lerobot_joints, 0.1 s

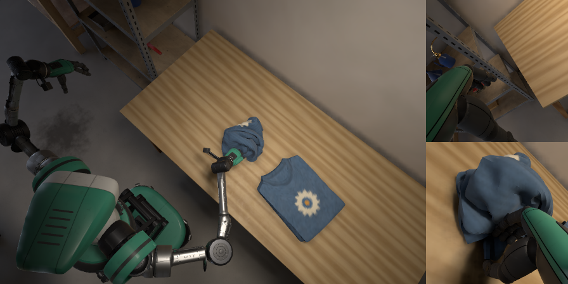R joints 87 47 -85 93 -128 61 -126, 631 -187 826, -1 1 -100, 100 0 -1, 42, tips 15 18 124, 21 75 125, 4 75 125, -12 76 122, -28 78 109. L joints -47 81 107 109 95 -100 11, 369 468 1148, 0 0 -100, -100 0 0, 96, tips 15 12 123, 21 -106 124, 4 -106 125, -13 -107 122, -28 -104 102. Torso joints 190. Base. Camera 336 -334 2077, 23 21 -95, 67 -74 0
{"right_j1.pos": 87.3, "right_j2.pos": 47.2, "right_j3.pos": -84.8, "right_j4.pos": 92.8, "right_j5.pos": -128.2, "right_j6.pos": 61.2, "right_j7.pos": -125.9, "right_grip.pos": 44, "right_thumb_x.pos": 15.1, "right_thumb_y.pos": 18.2, "right_thumb_z.pos": 124.0, "right_index_x.pos": 20.8, "right_index_y.pos": 75.0, "right_index_z.pos": 125.4, "right_middle_x.pos": 4.0, "right_middle_y.pos": 75.3, "right_middle_z.pos": 125.3, "right_ring_x.pos": -12.2, "right_ring_y.pos": 76.4, "right_ring_z.pos": 121.7, "right_little_x.pos": -27.6, "right_little_y.pos": 78.0, "right_little_z.pos": 109.0, "left_j1.pos": -47.3, "left_j2.pos": 80.8, "left_j3.pos": 106.7, "left_j4.pos": 109.4, "left_j5.pos": 94.7, "left_j6.pos": -100.4, "left_j7.pos": 10.7, "left_grip.pos": 100, "left_thumb_x.pos": 15.0, "left_thumb_y.pos": 12.0, "left_thumb_z.pos": 123.1, "left_index_x.pos": 21.1, "left_index_y.pos": -105.6, "left_index_z.pos": 124.2, "left_middle_x.pos": 4.0, "left_middle_y.pos": -106.2, "left_middle_z.pos": 125.3, "left_ring_x.pos": -12.6, "left_ring_y.pos": -106.9, "left_ring_z.pos": 121.5, "left_little_x.pos": -28.2, "left_little_y.pos": -104.4, "left_little_z.pos": 102.2, "t1.pos": 190.1, "forward.pos": 0.0, "left.pos": 0.0, "turn_left.pos": 0.0}

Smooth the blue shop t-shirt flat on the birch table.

{"right_j1.pos": 86.8, "right_j2.pos": 47.0, "right_j3.pos": -85.0, "right_j4.pos": 92.4, "right_j5.pos": -128.6, "right_j6.pos": 60.7, "right_j7.pos": -125.7, "right_grip.pos": 44, "right_thumb_x.pos": 15.2, "right_thumb_y.pos": 17.9, "right_thumb_z.pos": 124.0, "right_index_x.pos": 20.8, "right_index_y.pos": 75.3, "right_index_z.pos": 125.5, "right_middle_x.pos": 3.3, "right_middle_y.pos": 75.3, "right_middle_z.pos": 125.3, "right_ring_x.pos": -12.2, "right_ring_y.pos": 76.3, "right_ring_z.pos": 121.6, "right_little_x.pos": -27.6, "right_little_y.pos": 77.9, "right_little_z.pos": 109.0, "left_j1.pos": -47.4, "left_j2.pos": 80.8, "left_j3.pos": 106.7, "left_j4.pos": 109.3, "left_j5.pos": 94.7, "left_j6.pos": -100.4, "left_j7.pos": 10.7, "left_grip.pos": 100, "left_thumb_x.pos": 15.0, "left_thumb_y.pos": 12.0, "left_thumb_z.pos": 123.1, "left_index_x.pos": 21.1, "left_index_y.pos": -105.7, "left_index_z.pos": 124.2, "left_middle_x.pos": 4.0, "left_middle_y.pos": -106.2, "left_middle_z.pos": 125.3, "left_ring_x.pos": -12.6, "left_ring_y.pos": -106.9, "left_ring_z.pos": 121.5, "left_little_x.pos": -28.2, "left_little_y.pos": -104.4, "left_little_z.pos": 102.2, "t1.pos": 190.0, "forward.pos": 0.0, "left.pos": 0.0, "turn_left.pos": 0.0}
